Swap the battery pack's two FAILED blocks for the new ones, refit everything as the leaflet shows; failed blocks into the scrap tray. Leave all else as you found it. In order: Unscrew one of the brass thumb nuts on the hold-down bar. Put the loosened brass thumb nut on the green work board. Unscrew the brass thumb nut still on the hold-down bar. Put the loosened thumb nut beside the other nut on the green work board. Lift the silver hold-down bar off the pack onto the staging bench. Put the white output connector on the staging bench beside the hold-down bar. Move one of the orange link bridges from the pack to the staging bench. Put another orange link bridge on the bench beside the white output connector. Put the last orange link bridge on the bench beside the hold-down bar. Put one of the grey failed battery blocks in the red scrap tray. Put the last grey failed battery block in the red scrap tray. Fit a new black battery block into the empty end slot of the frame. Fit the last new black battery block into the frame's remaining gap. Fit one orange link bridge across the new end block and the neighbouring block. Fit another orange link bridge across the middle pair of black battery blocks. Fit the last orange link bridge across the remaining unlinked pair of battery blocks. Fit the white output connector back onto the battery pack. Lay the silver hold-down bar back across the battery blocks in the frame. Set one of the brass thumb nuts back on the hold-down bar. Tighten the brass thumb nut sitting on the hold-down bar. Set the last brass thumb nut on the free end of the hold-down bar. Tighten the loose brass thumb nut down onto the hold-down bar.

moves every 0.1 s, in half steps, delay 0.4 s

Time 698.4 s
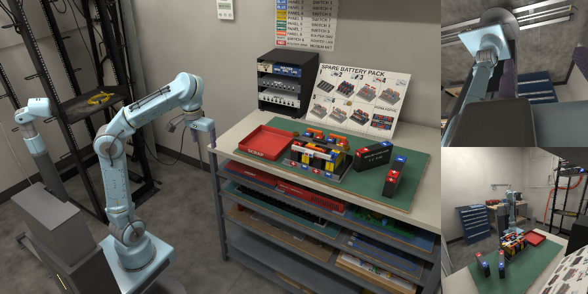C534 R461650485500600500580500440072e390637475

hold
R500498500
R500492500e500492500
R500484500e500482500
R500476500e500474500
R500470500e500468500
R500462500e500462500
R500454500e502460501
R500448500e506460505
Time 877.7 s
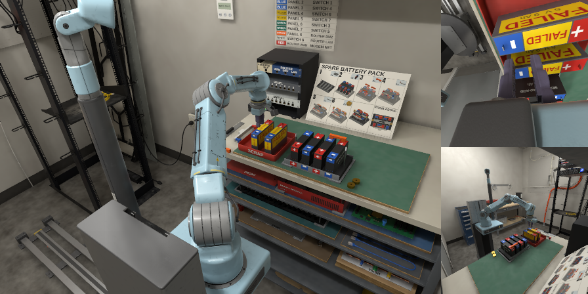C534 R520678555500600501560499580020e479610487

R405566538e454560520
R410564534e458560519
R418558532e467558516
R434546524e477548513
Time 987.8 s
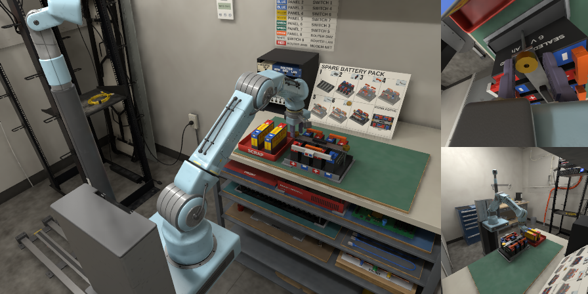C534 R557682535500600500575500566036e514601474

R507500502500446500500
R504500505
R500500506500494500464
hold
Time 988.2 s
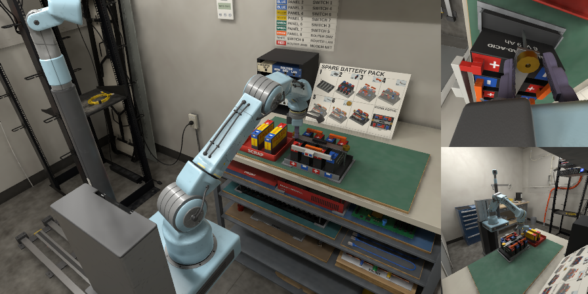C534 R560683534500600500509500600036e519603470

hold
hold
hold
hold
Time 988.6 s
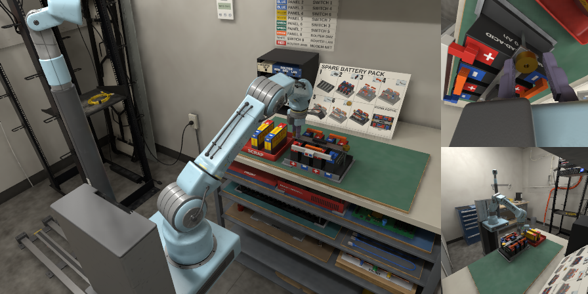C534 R561683534500600500484500599034e521604469

R499500496500516500500
R495500497500542500500
R493500498500568500500
R492500500500588500500
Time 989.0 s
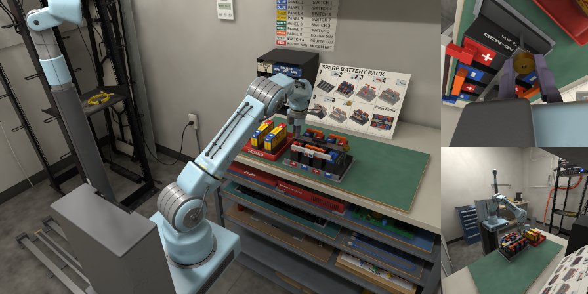C534 R561683535500600500484500599025e521605470

R490500503500600500500
R491500505500608500500
R492500507500608500500
R495500510499610498500
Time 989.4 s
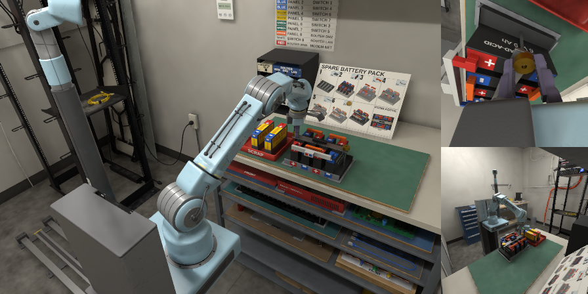C534 R560683535500600500512500599025e519604471

R495500512499612498500
R500500513500610500500
R502500512499612498500
R504500513499612498500
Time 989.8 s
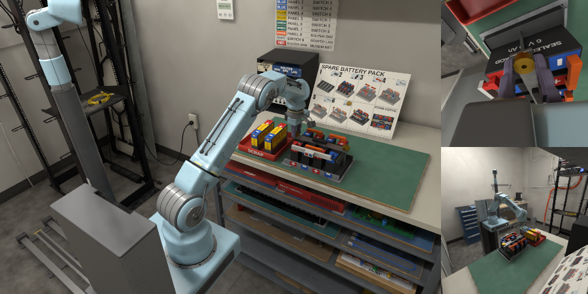C534 R558683536500600500578500562025e514602474

R508500512499612498500
R509500510499614498500
R513500509499616498500e478518532
R514500506500618500500e480522531
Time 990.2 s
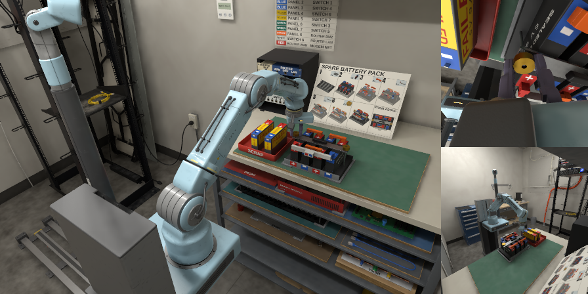C534 R557683538500600500598500482025e509603480

R516500504500618500500
R515500500498618499500
R516500497500618500500
R515500493500618500500
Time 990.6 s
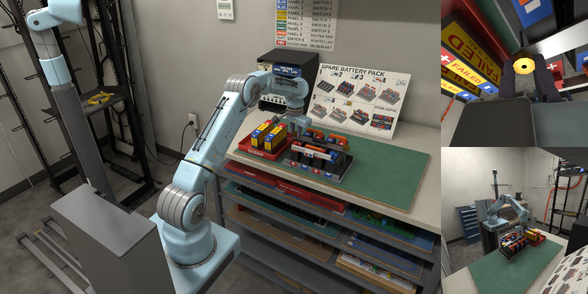C534 R558683540500600500550500414025e504606486

R512500492500616500500
R511500488500618500500
R509500487498618501500
R504500486498620501500
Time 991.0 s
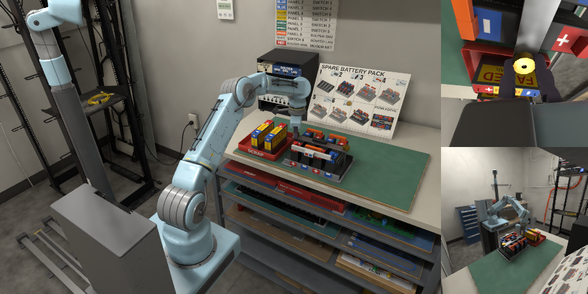C534 R561683541500600500464500407025e501610491

R502500485500618500500
R498500486500618500500
R495500485500618500500
R492500488500618500500
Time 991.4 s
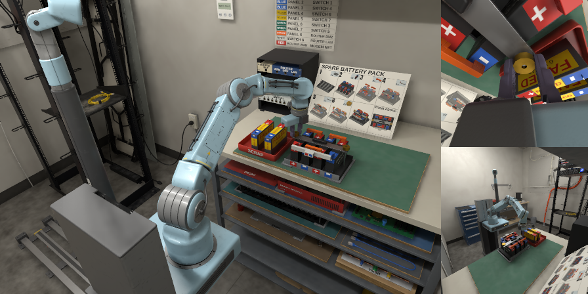C534 R563683539500600500405500469025e497613495

R490500488498616501500
R489500493498602501500
R490500495499580498500
R493498498499548498500
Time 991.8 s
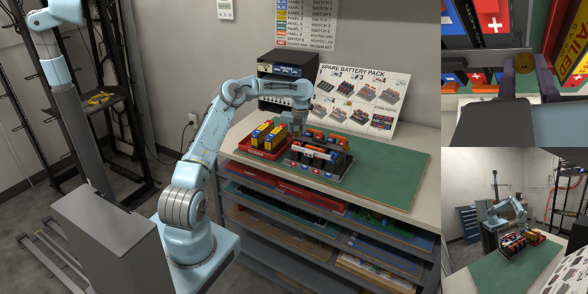C534 R563683536500600501416499555025e492616499

R496498499498518501500
hold
hold
R498498499498500501511
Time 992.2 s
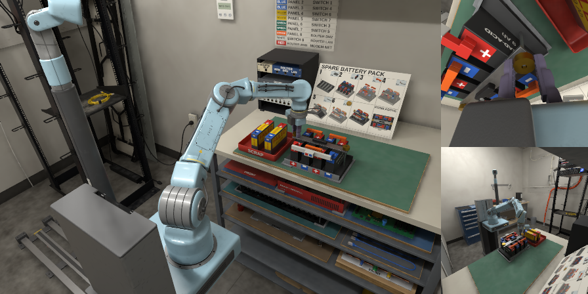C534 R561683535500600501476499597025e487620503

hold
hold
hold
R502502499500490500500
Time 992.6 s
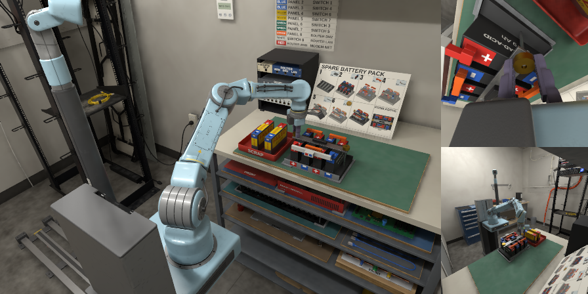C534 R561683535500600500485500599025e486620504

R506502498500466500500
R511502496500438500500
R513500500501410502500e524486484
R512498507501392502500
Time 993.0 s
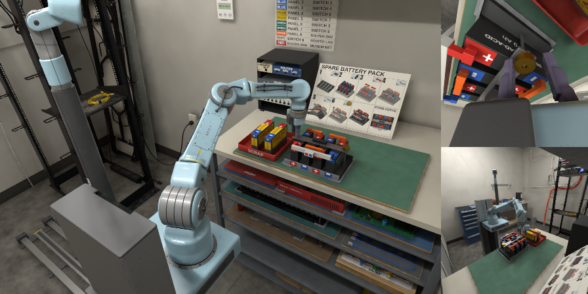C534 R561683535500600500484500599036e486620504

R512500511500384500500
R510500514500382500500
R505500517500382500500
R501500516500384500500
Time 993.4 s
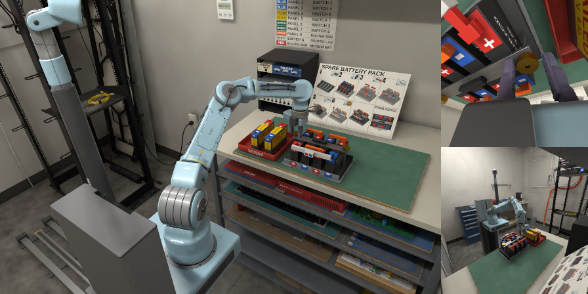C534 R563683534500600500436500577036e489618501

R497500518498382501500
R494500514498382501500
R491500513501384502500
R489500512501382502500
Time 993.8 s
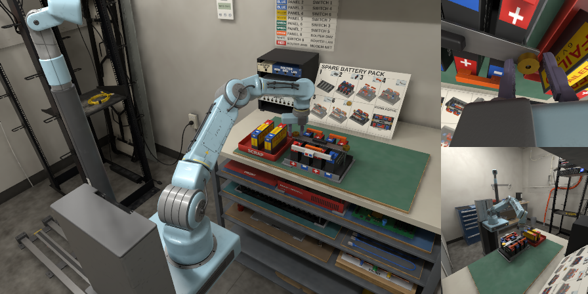C534 R565683538500600500400500498036e496615497

R486500509500382500500
R483500505500384500500
R484498501500382500500
R484500496500382500500
